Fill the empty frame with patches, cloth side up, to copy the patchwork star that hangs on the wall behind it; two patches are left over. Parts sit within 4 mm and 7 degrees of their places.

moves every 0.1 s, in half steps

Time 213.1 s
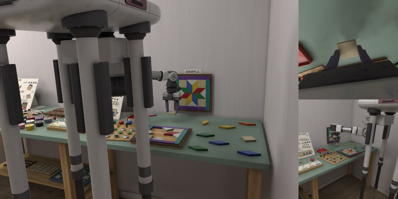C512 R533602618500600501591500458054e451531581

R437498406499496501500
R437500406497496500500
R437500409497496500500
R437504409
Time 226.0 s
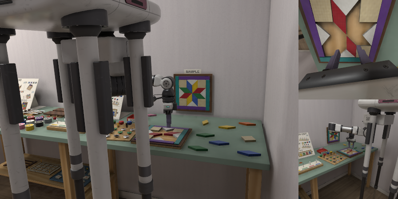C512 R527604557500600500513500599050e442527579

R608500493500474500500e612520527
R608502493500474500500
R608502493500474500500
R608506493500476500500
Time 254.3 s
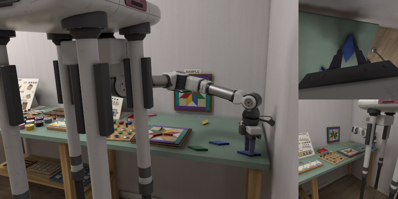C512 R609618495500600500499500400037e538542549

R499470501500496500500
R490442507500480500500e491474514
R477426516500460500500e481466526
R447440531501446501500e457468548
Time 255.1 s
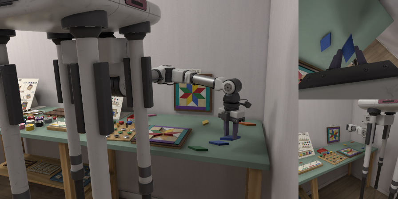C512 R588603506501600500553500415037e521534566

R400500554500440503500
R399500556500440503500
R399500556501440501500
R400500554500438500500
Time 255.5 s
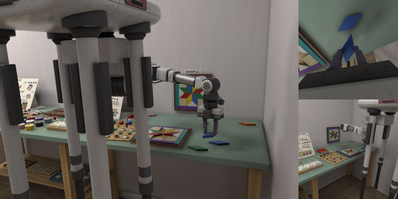C512 R568603518500600500583500445037e501532577

R402500556500438500500
R402500556499440501500
R402500556500440503500
R400500554500440503500
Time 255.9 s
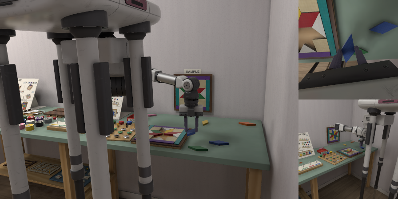C512 R547603529500600500599500485037e476531583

R402500556500440500500
R402504556500440500500e362498486
R405506553501444501500e365502478
R418512547500456503500e385504473
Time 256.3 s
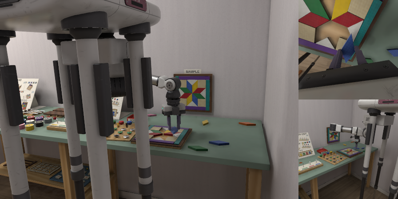C512 R527604540500600500596500527037e448530581

R432518539500472500500e409498470
R455524525500488500500e437504479
R475526515500496500500
R490518507
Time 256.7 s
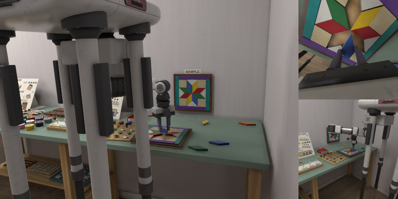C512 R517608546500600500592500539037e433531576

hold
R500500500
hold
R501502499
R499512499
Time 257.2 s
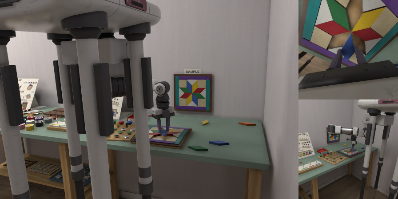C512 R516609546500600500592500539037e433531576

R499522499
R500524500
R500520500
R499514499
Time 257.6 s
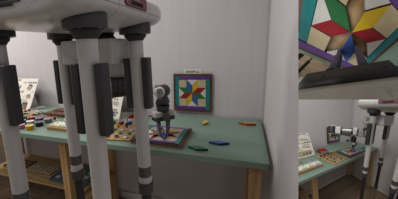C512 R516613546500600500592500539037e434534576

R499512496500500500510
R499506496500500500506
hold
R500500500
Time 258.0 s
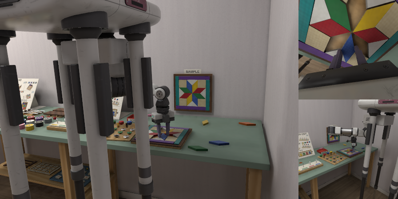C512 R516615546500600500592500539037e434535576

hold
hold
hold
hold
R500486500
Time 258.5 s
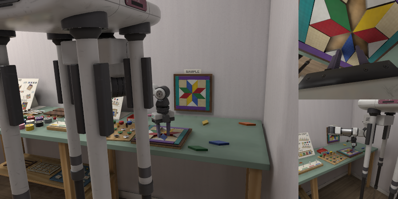C512 R516615546500600500592500539043e434535576

R503470497500498500507
R519456485500492500500
R538452467500486500500
R561464448501484501500
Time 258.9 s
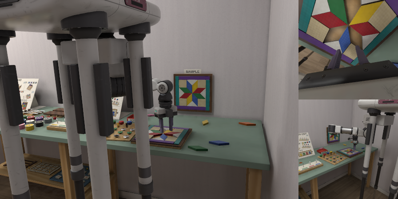C512 R521606541500600500589500546045e438531578

R579482435501484501500
R586496428500482500500
R586500428499482499500
R586504428500482500500
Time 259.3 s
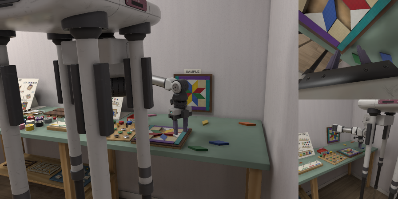C512 R539605527500600500583500556050e466533583

R583508431500482500500
R573516440500486500500
R558522451e586528483
R538526467499498499500e553530486
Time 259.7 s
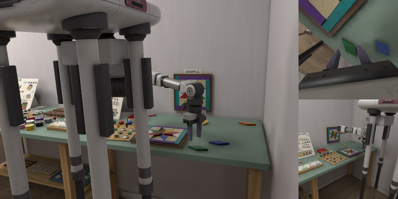C512 R553608515500600500578500563050e490537580

R520526484
R509518495
R503508497500500500500
R500500500
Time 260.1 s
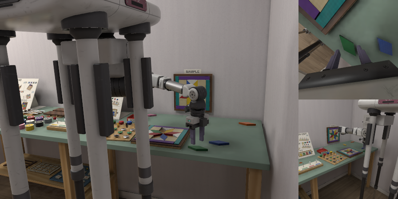C512 R555611514500600500578500563050e494541579

hold
hold
hold
R501518499
R503532497
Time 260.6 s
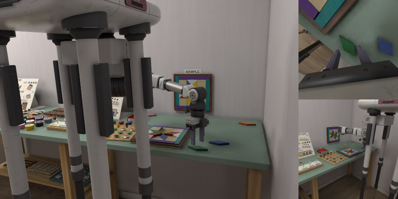C512 R555612514500600500578500563050e494541579

R501536499
R500528500
R500516500
hold
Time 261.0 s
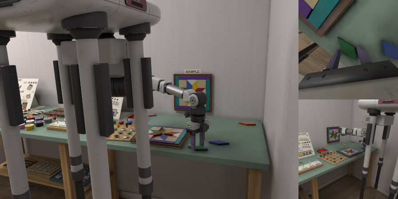C512 R555618514500600500578500563050e495544579

hold
R499500499500500500485
hold
R500502500
hold
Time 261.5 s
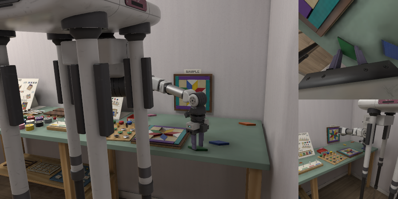C512 R555618514500600500578500563038e495544579

R501500501500500500495
hold
hold
hold
R500488500
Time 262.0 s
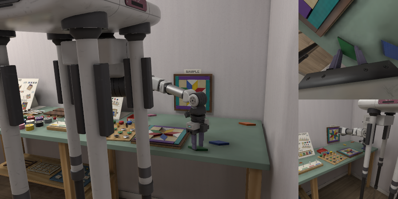C512 R555618514500600500578500563037e495544579

R499472501
R491448508500506500500
R482434522500512500500
R461446547500516500500
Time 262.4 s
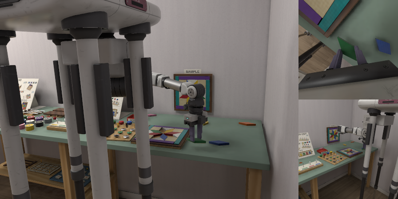C512 R553607517500600500581500559037e491538580

R442470570500518500500
R432488582500518500500e373486517
R430494584500518500500
R430500584500518500500
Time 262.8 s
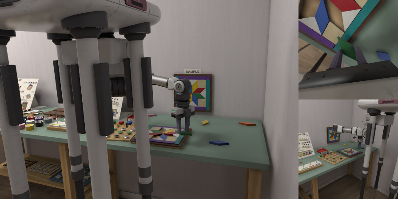C512 R540605531500600500587500549037e468534583

R432504582500516500500
R439510573500514500500
R450514560501510501500
R466518543
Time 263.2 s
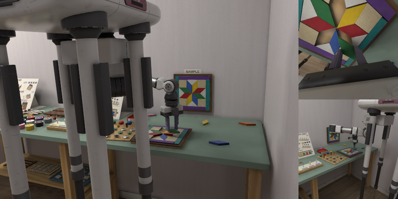C512 R527607547500600500592500540037e446532580

R479518528
R491512511
R497504503
hold
R500500500
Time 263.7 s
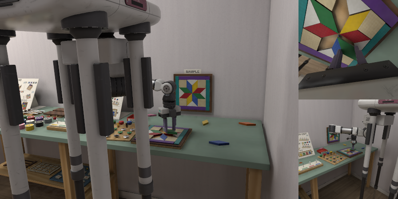C512 R525609550500600500592500540037e442532579

R500502500
R500512500
R500522500
R500524500
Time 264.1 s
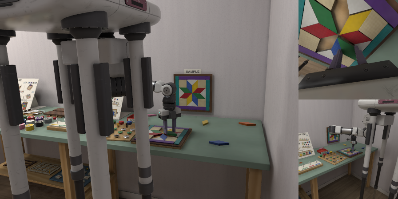C512 R525612550500600500592500540037e442533579

R503518500
R503514500
R500512500499500499510
R500508500499500499506
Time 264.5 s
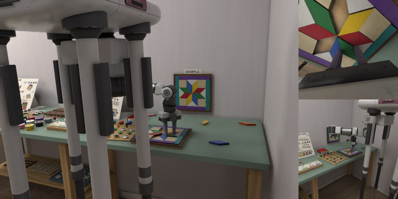C512 R525615550500600500592500540039e442535579

hold
hold
hold
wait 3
R500486500
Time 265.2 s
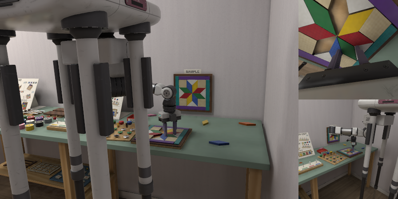C512 R525615550500600500592500540043e442535579

R503468500500496500507
R522450491500488500500
R547446481500482500500e550488513
R577460472501478501500e593498520
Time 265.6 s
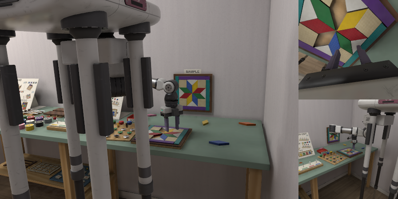C512 R529606548500600500589500546050e447532580

R598480464501476501500
R608494457500476500500
R611500457500474500500
R609502459500474500500
